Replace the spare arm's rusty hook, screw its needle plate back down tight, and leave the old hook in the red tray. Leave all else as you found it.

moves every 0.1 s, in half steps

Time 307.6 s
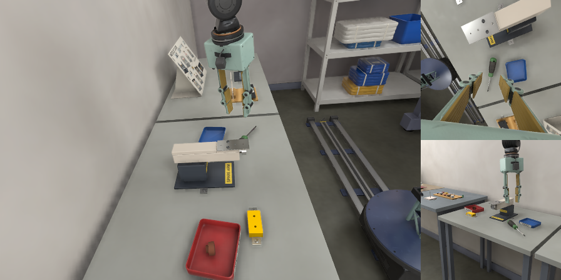C535 R512598427508599512416500554054e592434414

R498500501
hold
hold
hold
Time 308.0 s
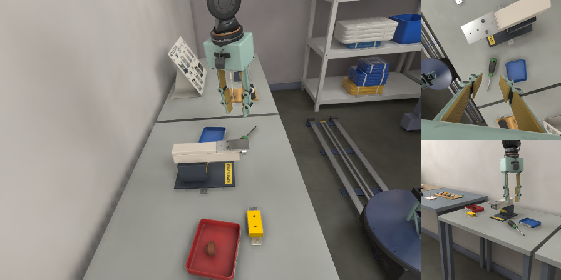C535 R512598427508599512416500554054e592434414

hold
hold
hold
hold
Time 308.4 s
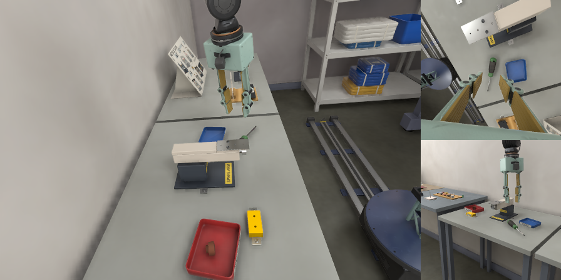C535 R512598427508599512416500554054e592434414

hold
hold
hold
hold
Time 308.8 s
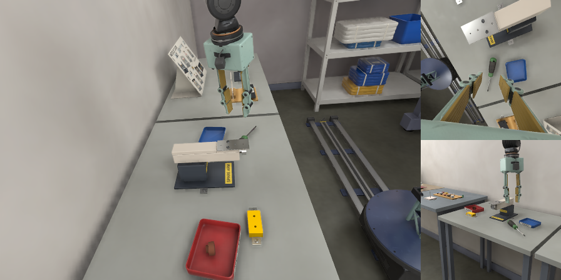C535 R512598427508599512416500554054e592434414

done
